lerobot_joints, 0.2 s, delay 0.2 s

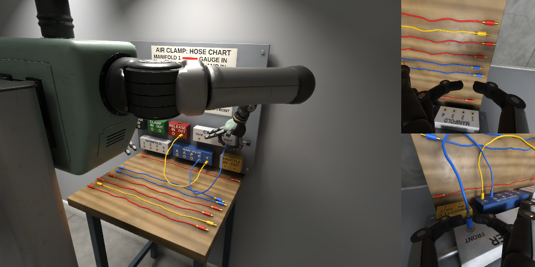R joints 91 50 -101 89 -63 13 41, 594 -241 178, 8 34 -94, -1 94 34, 16, tips 0 -17 129, 23 99 132, 0 16 130, -23 102 130. L joints 95 57 -111 134 -71 -12 75, 382 225 148, 6 -7 -100, -1 100 -7, 16, tips 0 17 129, 23 -102 129, 0 -16 130, -23 -101 131. Torso joints 865. Base. Camera -295 -495 604, 85 37 -37, 41 -91 3
{"right_j1.pos": 91.1, "right_j2.pos": 50.2, "right_j3.pos": -100.6, "right_j4.pos": 89.1, "right_j5.pos": -63.5, "right_j6.pos": 13.0, "right_j7.pos": 41.1, "right_grip.pos": 12, "right_thumb_x.pos": 0.0, "right_thumb_y.pos": -17.5, "right_thumb_z.pos": 128.8, "right_index_x.pos": 23.0, "right_index_y.pos": 99.0, "right_index_z.pos": 132.4, "right_middle_x.pos": 0.0, "right_middle_y.pos": 15.8, "right_middle_z.pos": 130.4, "right_ring_x.pos": -23.0, "right_ring_y.pos": 102.2, "right_ring_z.pos": 129.6, "left_j1.pos": 95.5, "left_j2.pos": 56.7, "left_j3.pos": -110.8, "left_j4.pos": 134.0, "left_j5.pos": -71.0, "left_j6.pos": -11.6, "left_j7.pos": 75.2, "left_grip.pos": 13, "left_thumb_x.pos": 0.0, "left_thumb_y.pos": 17.5, "left_thumb_z.pos": 128.7, "left_index_x.pos": 23.0, "left_index_y.pos": -102.0, "left_index_z.pos": 129.2, "left_middle_x.pos": 0.0, "left_middle_y.pos": -16.0, "left_middle_z.pos": 130.2, "left_ring_x.pos": -23.0, "left_ring_y.pos": -100.5, "left_ring_z.pos": 131.1, "t1.pos": 865.1, "forward.pos": 0.0, "left.pos": 0.0, "turn_left.pos": 0.0}

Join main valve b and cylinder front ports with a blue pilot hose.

{"right_j1.pos": 90.2, "right_j2.pos": 50.2, "right_j3.pos": -100.5, "right_j4.pos": 90.3, "right_j5.pos": -62.7, "right_j6.pos": 11.9, "right_j7.pos": 42.0, "right_grip.pos": 12, "right_thumb_x.pos": 0.0, "right_thumb_y.pos": -17.1, "right_thumb_z.pos": 128.6, "right_index_x.pos": 23.0, "right_index_y.pos": 103.4, "right_index_z.pos": 129.1, "right_middle_x.pos": 0.0, "right_middle_y.pos": 15.7, "right_middle_z.pos": 130.5, "right_ring_x.pos": -23.0, "right_ring_y.pos": 102.7, "right_ring_z.pos": 128.9, "left_j1.pos": 95.5, "left_j2.pos": 56.7, "left_j3.pos": -110.8, "left_j4.pos": 134.0, "left_j5.pos": -71.0, "left_j6.pos": -11.5, "left_j7.pos": 75.2, "left_grip.pos": 12, "left_thumb_x.pos": 0.0, "left_thumb_y.pos": 17.4, "left_thumb_z.pos": 128.8, "left_index_x.pos": 23.0, "left_index_y.pos": -102.2, "left_index_z.pos": 128.9, "left_middle_x.pos": 0.0, "left_middle_y.pos": -16.6, "left_middle_z.pos": 130.0, "left_ring_x.pos": -23.0, "left_ring_y.pos": -103.3, "left_ring_z.pos": 128.4, "t1.pos": 865.1, "forward.pos": 0.2, "left.pos": 0.0, "turn_left.pos": 0.0}
